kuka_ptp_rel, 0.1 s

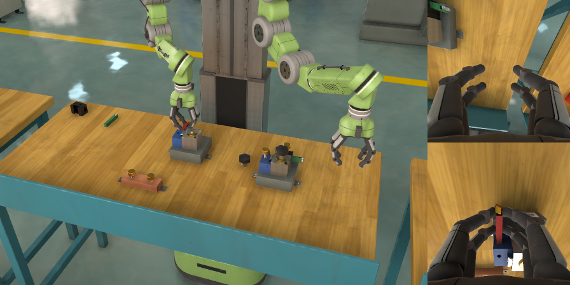R joints -39 -56 42 112 138 122 85, 207 -93 67, 0 0 -100, -4 100 0, 6, tips 19 -10 146, 18 12 147, -18 11 146, -18 -11 146. L joints 46 -9 63 58 60 -147 -65, 381 503 173, 0 0 -100, -18 98 0, 48, tips 19 32 147, 18 -32 147, -18 -32 147, -18 32 147. Torso joints 841. Base. Camera 1528 488 991, -77 -28 -57, -32 95 -2

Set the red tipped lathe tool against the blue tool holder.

R: PTP_REL {A1 0.01, A2 0.20, A3 -0.29, A4 -0.19, A5 0.24, A6 -0.42, A7 0.24}
R: GRIP(0.0)
L: GRIP(47.7)
